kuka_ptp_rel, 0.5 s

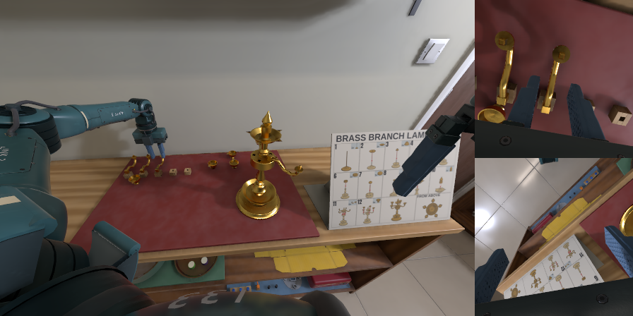R joints 139 43 -100 114 -48 97 -109, 320 -148 343, 0 0 -100, 0 100 0, 110. L joints 107 70 -122 62 -77 79 20, 456 590 81, 0 1 -100, 52 -86 -1, 33. Torso joints 344. Base. Head 26 37. Camera 107 38 486, 72 35 -60, 44 -90 0

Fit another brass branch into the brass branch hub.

R: PTP_REL {A1 0.01, A2 0.05, A3 0.01, A4 0.03, A5 0.00, A6 0.01, A7 0.00}
L: PTP_REL {A1 -4.55, A2 -0.74, A3 0.23, A4 -1.47, A5 1.79, A6 -4.01, A7 -1.50}
